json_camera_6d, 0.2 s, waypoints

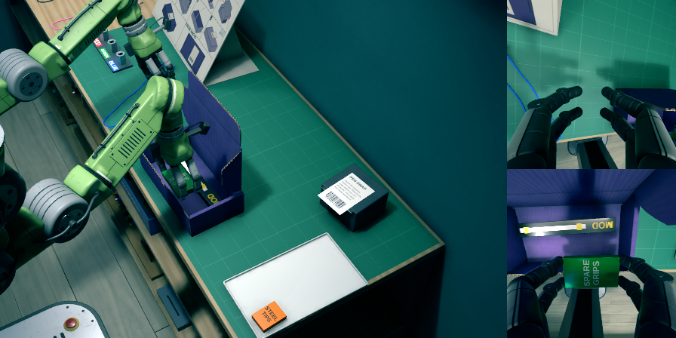R -171 22 1500, 4 66 75, 53 62 -58, 79, tips 19 -48 147, 18 47 147, -18 47 147, -18 -48 147. L -241 -237 1712, 33 73 60, 54 37 -76, 27, tips 19 22 146, 18 -22 146, -18 -22 147, -18 22 147. Base. Camera 2033, 0 -68 -73
{"right": {"position": [-0.171, 0.022, 1.500], "rotation": [0.849, -0.420, 0.322, 0.527, 0.620, -0.581], "gripper": 0.079, "thumb": [0.019, -0.048, 0.147], "index": [0.018, 0.047, 0.147], "middle": [-0.018, 0.047, 0.147], "ring": [-0.018, -0.048, 0.147]}, "left": {"position": [-0.241, -0.237, 1.712], "rotation": [0.775, -0.573, 0.267, 0.537, 0.374, -0.756], "gripper": 0.027, "thumb": [0.019, 0.022, 0.146], "index": [0.018, -0.022, 0.146], "middle": [-0.018, -0.022, 0.147], "ring": [-0.018, 0.022, 0.147]}, "base": [0.000, 0.000, 0.000]}

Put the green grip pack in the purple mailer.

{"right": {"position": [-0.200, -0.015, 1.539], "rotation": [0.849, -0.421, 0.321, 0.528, 0.627, -0.573], "gripper": 0.065, "thumb": [0.019, -0.039, 0.147], "index": [0.018, 0.032, 0.146], "middle": [-0.018, 0.032, 0.147], "ring": [-0.018, -0.032, 0.146]}, "left": {"position": [-0.241, -0.237, 1.712], "rotation": [0.775, -0.573, 0.268, 0.537, 0.374, -0.756], "gripper": 0.028, "thumb": [0.019, 0.023, 0.147], "index": [0.018, -0.022, 0.147], "middle": [-0.018, -0.022, 0.147], "ring": [-0.018, 0.022, 0.147]}, "base": [0.000, 0.000, 0.000]}
